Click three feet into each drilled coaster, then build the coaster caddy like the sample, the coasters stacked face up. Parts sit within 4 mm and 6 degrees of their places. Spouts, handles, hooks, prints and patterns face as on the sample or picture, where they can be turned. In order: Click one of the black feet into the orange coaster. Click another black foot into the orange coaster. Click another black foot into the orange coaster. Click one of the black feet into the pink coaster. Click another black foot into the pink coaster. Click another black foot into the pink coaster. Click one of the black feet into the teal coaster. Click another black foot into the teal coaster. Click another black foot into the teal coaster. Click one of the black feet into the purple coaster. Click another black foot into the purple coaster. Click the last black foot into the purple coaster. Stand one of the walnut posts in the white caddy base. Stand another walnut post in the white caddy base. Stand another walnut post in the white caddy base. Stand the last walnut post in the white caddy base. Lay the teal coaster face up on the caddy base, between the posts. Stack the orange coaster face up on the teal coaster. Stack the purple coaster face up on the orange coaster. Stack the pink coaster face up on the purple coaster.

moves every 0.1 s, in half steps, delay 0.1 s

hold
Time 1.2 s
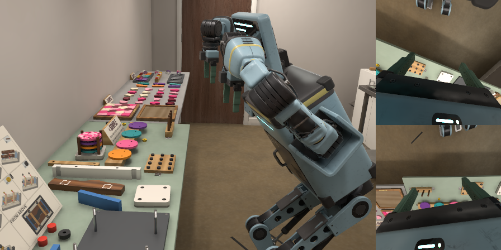C519 R530583635500600500517500401110e575543696 L543588550500600501517501401110e561561480

E499502
E497506
E496508
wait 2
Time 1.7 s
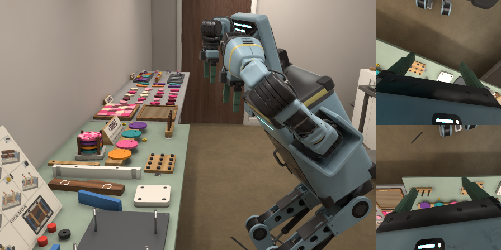C519 R530583635500600500517500401110e575543696 L543589550500600501517501401110e561561480

hold
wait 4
R500496500 L500496500e494504501
R502484500e507482497 L502484500e483506505
R502468500e513464496 L502468500e476500509
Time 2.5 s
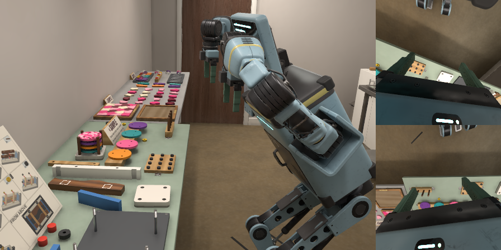C519 R530582635500600500517500401110e576542695 L543587550500600501517501401110e559562480

R502452500500500502500e513454494 L502452500500500502500e478488513
R502446500e511452492 L502446502e483480516
R500452500e507456493 L500452502e488478512
R498460500e505458495 L498460500e493476507
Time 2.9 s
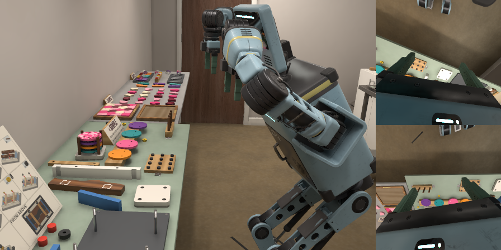C519 R531571635499600500517500401110e578532694 L544576550499600501517501401110e556558483

R498462500e503458496 L498462498e497472504
R498466500e502458498 L498466500e502466500
R498480500500500498500e500466500 L498480500500500498500e502474498
hold
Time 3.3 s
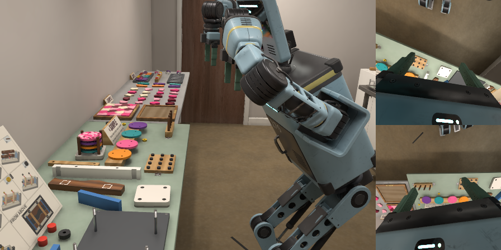C519 R530564635500600500517500401110e578523693 L543569550499600501517501401110e556552483

hold
hold
hold
hold
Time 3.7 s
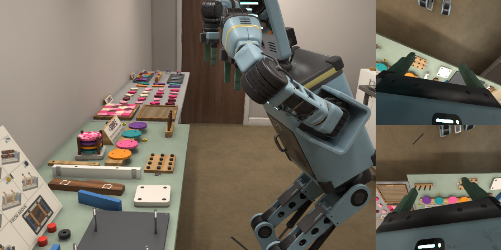C519 R530564635500600500517500401110e578523693 L543570550500600501517501401110e556552483

B501501500
B504505499
B509510498
B514516497
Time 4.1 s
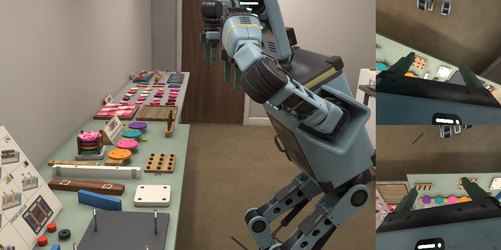C519 R529564633500600500517500401110e577523691 L542569548500600500517500401110e554552481

B518521496
B522525494
B526529493
B529532493
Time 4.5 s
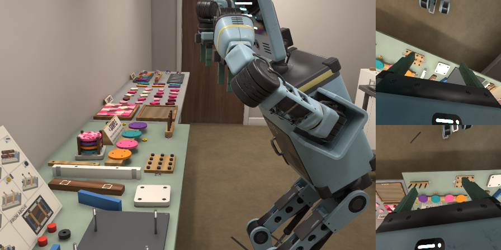C519 R522564623500600500515500401110e572523680 L534569537500600500515500401110e545552471

B530534493
B532536493
B532537492
B532536492
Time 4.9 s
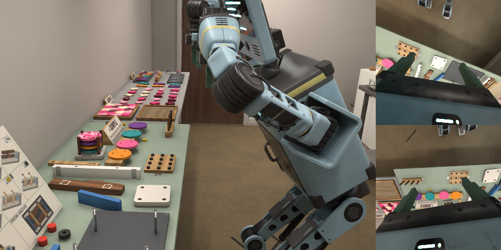C519 R512564608500600500513500401110e563523664 L522569522500600501513501401110e532552455

B531534493
L500500502 B528532494
B525529494
B522525494
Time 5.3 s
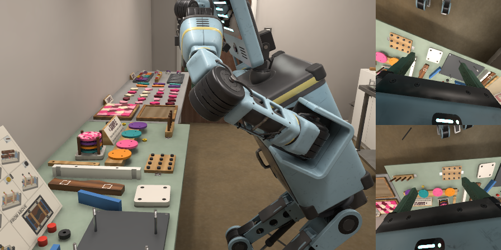C519 R502564594500600500511500401110e554523649 L510570508500600501511501401110e519552441

B519521495
B515516497
B510511498
B504505499
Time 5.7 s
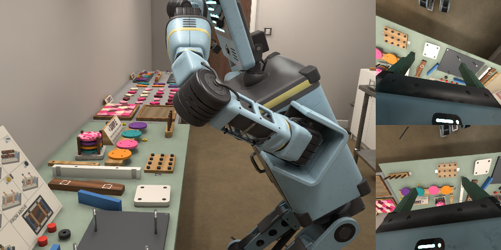C519 R497564587500600500510500400110e550523642 L504570501500600501510501400110e512552434

hold
hold
hold
hold
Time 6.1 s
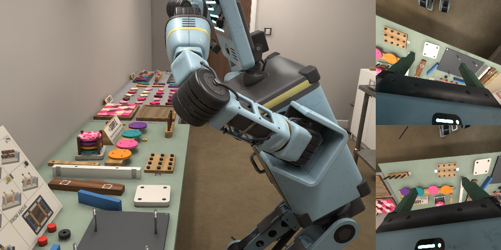C519 R497564587500600500510500400110e550523642 L504569501500600501510501400110e512552434

R498500498
hold
hold
L499506488e511496485
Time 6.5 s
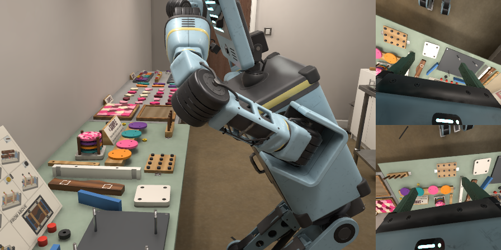C519 R497564587500600500510500400110e550523642 L504569501500600501510501400110e512552434

L498514474e525492466
L498526450e537496445
L495534431e540514429
L493542415e542532421
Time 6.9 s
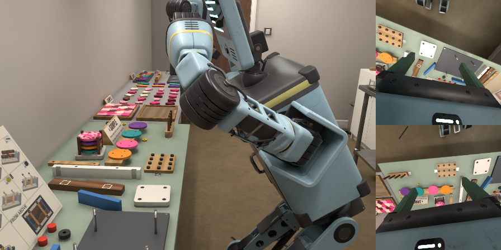C519 R497564587500600500510500400110e550523642 L504575492500600501510501400110e519552423

L492550405e555534418
L494552401e559540420
L496550401e558548426
L494550401
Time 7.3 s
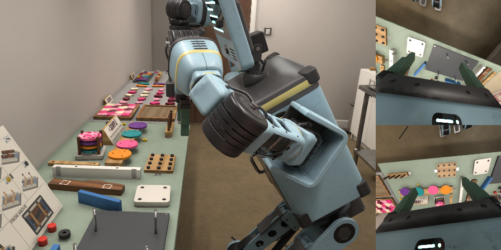C519 R497564587500600500510500400110e550523642 L502585471500600501510501400110e531561406

L492550401
L494550401498500500500
L494550401
L494550403
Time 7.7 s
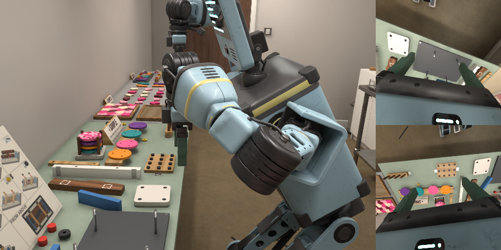C519 R497564587500600500510500400110e550523642 L501596449500600500510501400110e544573394

L493548407
L494542419
L495534433
L496524454
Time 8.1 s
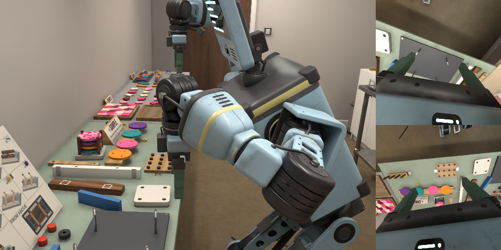C519 R497564587500600500510500400110e550523642 L500606432500600500510500400110e556581389

L496516470
L499508486
hold
hold
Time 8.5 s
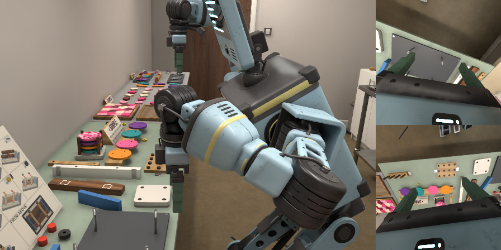C519 R497564587500600500510500400110e550523642 L500608428500600500510500400110e558582388

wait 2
E499502
E491519
E477547
E463577
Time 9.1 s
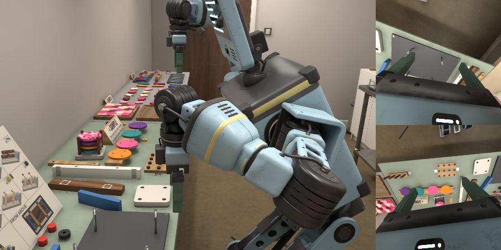C519 R497564587500600500510500400110e550523642 L500608428500600500510500400110e558582388

E455593
E458588
E470562
hold
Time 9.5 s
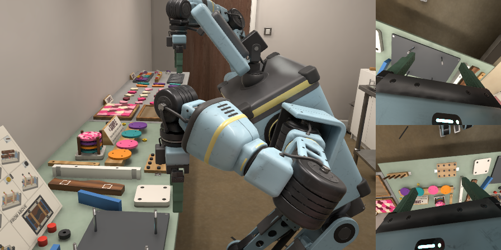C519 R497564587500600500510500400110e550523642 L500608428500600500510500400110e558582388

hold
hold
hold
hold
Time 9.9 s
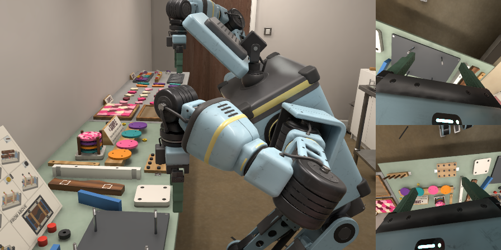C519 R497564587500600500510500400110e550523642 L500608428500600500510500400110e558582388

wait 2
R500500502
R498500510498504500500
R497498523496508503500
R495498535497510505500
R495500547495514505500e523518531
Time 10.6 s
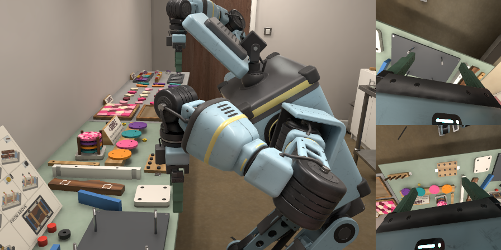C519 R496564591498600498505498400110e551525645 L500608428500600500510500400110e558582388

R493502560493518505500e530526538
R494504568491520505500e533536546
R495510576489520506500e532546550 Le502494500
R496518581487522506500e533554556
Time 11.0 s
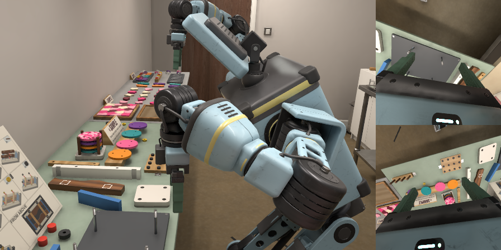C519 R495565605494599491491491401110e558533654 L500608428500600500510500400110e559582388

R496528583484524504500e531564558
R496540580484522502500e525572557
R495550574482520501500e518582554
R491560564482518499500e509590549
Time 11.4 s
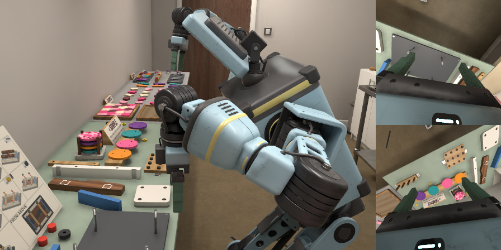C519 R494573622489597480475478406110e563548667 L500608428500600500510500400110e559581388

R487568550482514499500e498594543
R483576535483510496500e490598538
R480578517483508494500e476598530
R475580498485502494500e465598522
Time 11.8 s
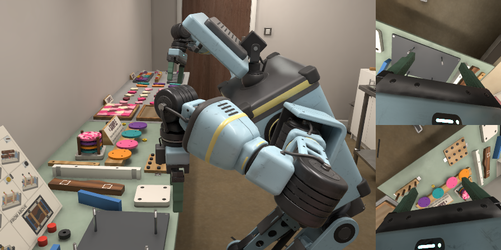C519 R491588630489594467467466412110e561570675 L500608428500600500510500400110e559581388

R471580480487498494500e451592511
R466576465489494494500e444586502
R466568450491490495500e435578496
R467560440495486497500e429570486
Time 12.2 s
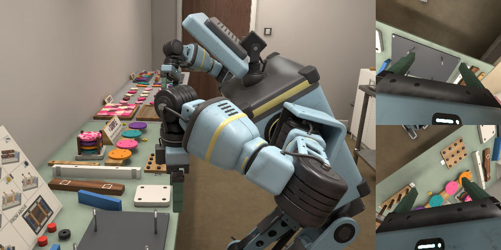C519 R484604624495591459469459414110e549589676 L500608428500600500510500400110e559581388

R467550430498484498500e428556480
R469542426500484498500e423544473
R472534423502484500500e425534469
R477526427504484501500e432524468
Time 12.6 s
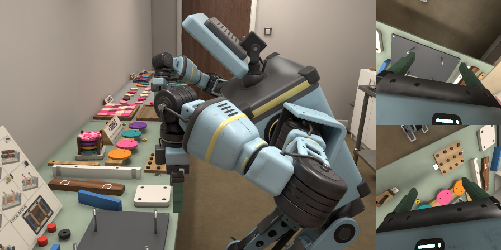C519 R477614608501591458479459411110e533599671 L500608428500600500510500400110e559581388

R482520432507484503500e438516467
R487516439507486505500e447510468
R490512445507486505500e453504471
R491508455507488503500e462498477
